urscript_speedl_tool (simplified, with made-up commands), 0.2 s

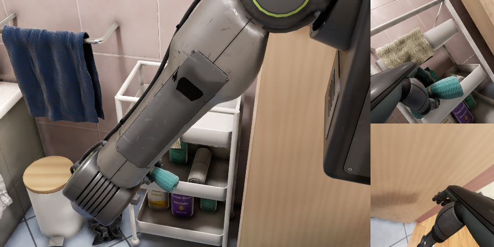R 866 575 664, 0 100 0, 28 0 96, 114, tips 18 -13 147, 25 124 148, 5 125 149, -15 125 145, -33 123 122. L -96 850 877, 31 84 46, -41 55 -73, 23, tips 18 -34 148, 28 -75 149, 8 -75 149, -12 -48 77, -26 -47 69. Camera 1254, 0 61 80, 100 0 0

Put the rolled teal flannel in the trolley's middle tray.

right: speedl(in_tool([0.000, 0.000, 0.000, 0.00, 0.00, 0.00]), a=5)
right: rq_move(0)
right: set_thumb([0.000, 0.000, 0.000])
right: set_index([0.000, 0.000, 0.000])
right: set_middle([0.000, 0.000, 0.000])
right: set_ring([0.000, 0.000, 0.000])
right: set_little([0.000, 0.000, 0.000])
left: speedl(in_tool([-0.058, -0.135, 0.135, -0.02, -0.15, -0.18]), a=5)
left: rq_move(212)
left: set_thumb([0.000, 0.000, 0.000])
left: set_index([0.000, 0.000, 0.000])
left: set_middle([0.000, 0.000, 0.000])
left: set_ring([0.000, 0.000, 0.000])
left: set_little([0.000, 0.000, 0.000])
